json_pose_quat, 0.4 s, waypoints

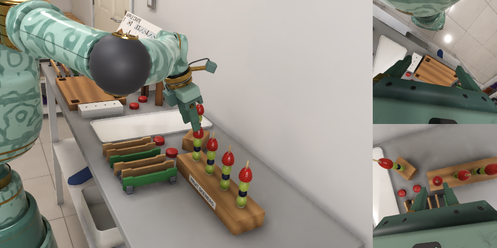R 364 -442 155, 33 -13 -93, -34 -94 1, 40. L 255 138 282, 0 0 -100, 0 100 0, 110. Base. Camera -282 -969 548, 69 58 -43, 67 -74 8
{"right": {"position": [0.364, -0.442, 0.155], "rotation": [0.035, 0.969, -0.167, 0.177], "gripper": 0.040}, "left": {"position": [0.255, 0.138, 0.282], "rotation": [0.000, 0.000, -1.000, 0.000], "gripper": 0.110}, "base": [0.000, 0.000, 0.000]}

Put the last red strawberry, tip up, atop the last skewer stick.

{"right": {"position": [0.357, -0.375, 0.210], "rotation": [0.013, 0.983, -0.170, 0.070]}}
